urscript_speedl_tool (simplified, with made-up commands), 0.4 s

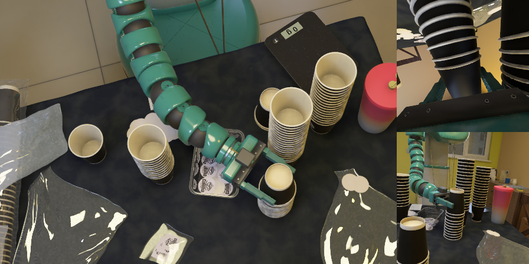R 69 1438 381, 82 9 -56, 56 -1 83, 74. Camera 1596, -7 94 33, 100 8 0

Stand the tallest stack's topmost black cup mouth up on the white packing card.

speedl(in_tool([-0.097, 0.000, -0.009, 0.00, 0.00, 0.00]), a=5)
rq_move(88)
